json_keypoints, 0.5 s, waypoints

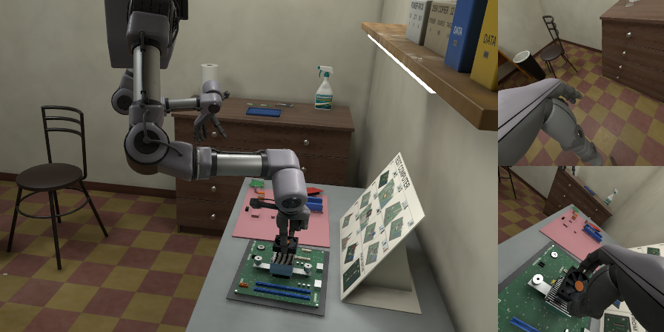R 375 -403 109, 3 -2 -100, 32 95 0, 55, tips 14 12 124, 24 82 126, 5 82 126, -12 42 56, -28 40 51. L 219 358 139, 39 2 -92, 69 -67 27, 96, tips 15 12 123, 26 -105 124, 5 -106 125, -16 -106 122, -40 -102 103. Base. Camera 143 -1356 713, 12 92 -38, 99 -11 4
{"right": {"points": [371.1, -401.3, 228.8, 363.1, -438.5, 109.0, 387.1, -368.0, 108.7], "thumb": [14.2, 12.5, 124.4], "index": [23.7, 82.0, 125.6], "middle": [5.0, 82.0, 125.5], "ring": [-11.7, 42.3, 56.2], "little": [-27.6, 39.5, 50.8]}, "left": {"points": [172.7, 355.2, 249.6, 259.1, 319.2, 154.7, 178.8, 396.8, 123.1], "thumb": [15.0, 12.0, 123.1], "index": [25.9, -105.4, 124.4], "middle": [5.0, -106.2, 125.3], "ring": [-16.1, -106.4, 121.7], "little": [-39.7, -102.0, 103.2]}, "base": [0.0, 0.0, 0.000]}

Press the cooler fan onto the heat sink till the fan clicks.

{"right": {"points": [369.5, -404.3, 214.3, 361.9, -434.0, 94.5, 381.2, -377.0, 94.2], "thumb": [16.6, 34.3, 121.3], "index": [22.7, 71.8, 124.7], "middle": [5.0, 70.1, 123.3], "ring": [-11.5, 41.9, 56.4], "little": [-27.3, 39.2, 51.5]}, "left": {"points": [172.7, 355.9, 249.7, 259.1, 320.2, 154.7, 178.8, 397.8, 123.3]}}
